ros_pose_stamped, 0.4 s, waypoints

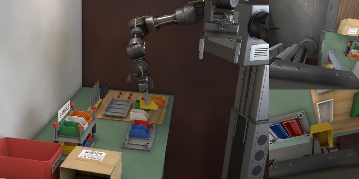R 378 -255 142, -18 10 -98, -50 -86 0, 2. L 400 370 546, 0 0 -100, 76 -65 0, 110. Base. Camera 1140 1410 840, -36 -87 -33, -93 37 4
right_pose: {position: {x: 0.3776, y: -0.2548, z: 0.1416}, orientation: {x: -0.960, y: 0.258, z: 0.102, w: 0.027}}
right_gripper: {position: 0.0018}
left_pose: {position: {x: 0.4002, y: 0.3697, z: 0.5460}, orientation: {x: -0.907, y: -0.420, z: 0.001, w: 0.001}}
left_gripper: {position: 0.1100}
base: {forward: 0.0000, left: 0.0000, turn_left: 0.000}

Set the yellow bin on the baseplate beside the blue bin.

right_pose: {position: {x: 0.4616, y: -0.1233, z: 0.1440}, orientation: {x: -0.960, y: 0.258, z: 0.101, w: 0.027}}
right_gripper: {position: 0.0000}
left_pose: {position: {x: 0.4002, y: 0.3695, z: 0.5462}, orientation: {x: -0.907, y: -0.420, z: 0.002, w: 0.001}}
